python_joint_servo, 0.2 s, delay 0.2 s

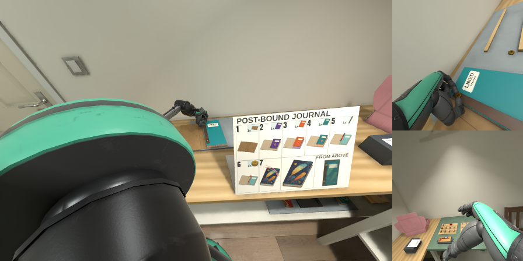R joints 84 118 -32 119 101 -59 72, 379 -426 568, 67 43 -60, 67 -70 24, 96, tips 15 -12 123, 21 106 124, 4 106 125, -13 107 122, -28 104 102. L joints -12 52 28 84 61 -51 1, 431 608 27, 11 -10 -99, -92 -38 -6, 3, tips 18 -34 106, 18 -58 108, 7 -44 64, -10 -41 57, -22 -41 51. Torso joints 270. Base. Head 58 38. Camera 88 73 532, 36 67 -65, 84 -53 -8
right.servo_j([1.461, 2.059, -0.559, 2.069, 1.771, -1.031, 1.262])
right.gripper.move(0.096)
right.move_thumb(0.015, -0.012, 0.123)
right.move_index(0.021, 0.106, 0.124)
right.move_middle(0.004, 0.106, 0.125)
right.move_ring(-0.013, 0.107, 0.122)
right.move_little(-0.028, 0.104, 0.102)
left.servo_j([-0.217, 0.914, 0.485, 1.474, 1.067, -0.882, 0.021])
left.gripper.move(0.003)
left.move_thumb(0.018, -0.034, 0.106)
left.move_index(0.018, -0.058, 0.108)
left.move_middle(0.007, -0.044, 0.064)
left.move_ring(-0.010, -0.041, 0.057)
left.move_little(-0.022, -0.041, 0.051)
torso.move(0.270)
base.move(0.000, 0.000, 0.000)
head.move(1.011, 0.663)

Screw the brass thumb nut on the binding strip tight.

right.servo_j([1.461, 2.060, -0.558, 2.069, 1.771, -1.032, 1.262])
left.servo_j([0.139, 1.011, 0.278, 1.024, 1.600, -1.180, -0.966])
left.gripper.move(0.000)
left.move_thumb(0.018, -0.035, 0.105)
left.move_index(0.019, -0.056, 0.107)
left.move_middle(0.007, -0.045, 0.063)
left.move_little(-0.021, -0.041, 0.051)
head.move(1.009, 0.662)
